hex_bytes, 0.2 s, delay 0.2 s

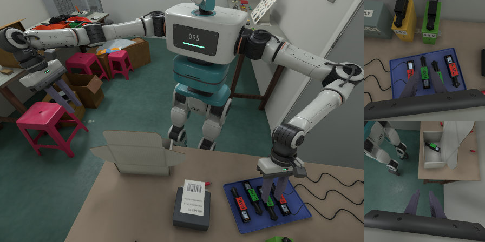R -420 455 498, 30 95 -8, -25 0 -97, 30. L 330 631 218, 5 93 -35, -99 0 -14, 38. Base. Camera 690, 1 73 68, 100 -1 0

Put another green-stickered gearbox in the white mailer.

800800800800800800C397FE803880800800800B3C800800800
